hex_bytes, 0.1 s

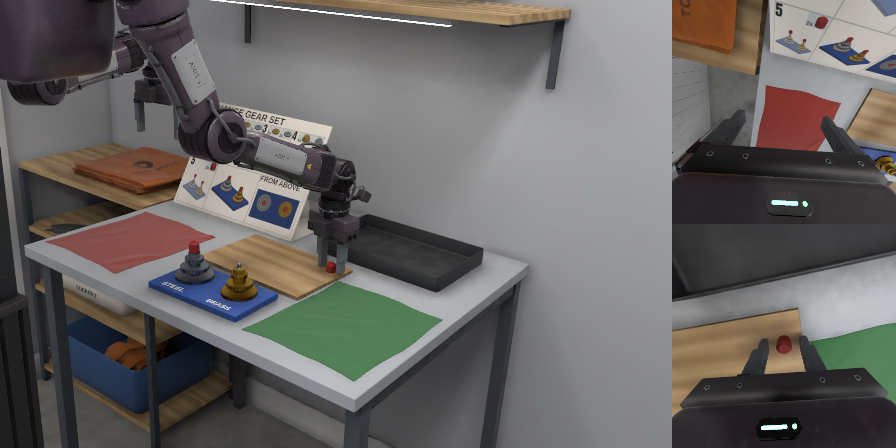R 20 648 1448, 0 100 0, 73 0 -69, 44. L -421 444 1767, 0 100 0, 88 0 -48, 110. Base. Camera 674, 2 36 93, 100 -5 0

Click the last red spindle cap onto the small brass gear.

800800800800800800E45800800800800800800000800800800
